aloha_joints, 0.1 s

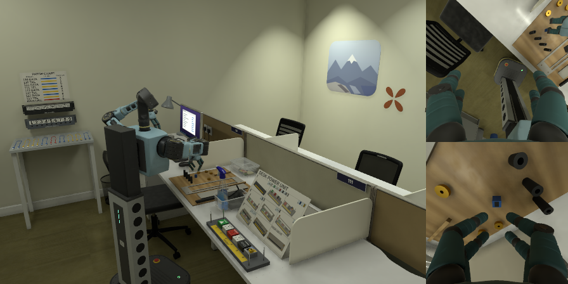R joints 77 -9 -93 54 70 -69 -53, 540 118 830, 23 12 -97, -48 88 0, 28, tips 19 -22 131, 19 22 131, -19 22 131, -19 -22 131. L joints 153 82 -114 126 -61 115 -22, 309 323 1126, 0 1 -100, 34 -94 0, 112, tips 19 66 131, 19 -66 131, -19 -66 131, -19 66 131. Torso joints 667. Base. Camera -924 -1514 1672, 68 68 -28, 70 -71 -2
[2.662, 1.439, -1.997, 2.193, -1.057, 2.015, -0.382, 1.00, 0.019, 0.066, 0.131, 0.019, -0.066, 0.131, -0.019, -0.066, 0.131, -0.019, 0.066, 0.131, 1.336, -0.151, -1.616, 0.939, 1.226, -1.211, -0.924, 0.25, 0.019, -0.022, 0.131, 0.019, 0.022, 0.131, -0.019, 0.022, 0.131, -0.019, -0.022, 0.131, 0.667, 0.000, 0.000, 0.000]

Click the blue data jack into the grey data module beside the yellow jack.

[2.662, 1.438, -1.997, 2.193, -1.057, 2.015, -0.382, 1.00, 0.019, 0.066, 0.131, 0.019, -0.066, 0.131, -0.019, -0.066, 0.131, -0.019, 0.066, 0.131, 1.303, -0.155, -1.632, 0.916, 1.210, -1.180, -0.930, 0.25, 0.019, -0.022, 0.131, 0.019, 0.022, 0.131, -0.019, 0.022, 0.131, -0.019, -0.022, 0.131, 0.667, 0.000, 0.000, 0.000]
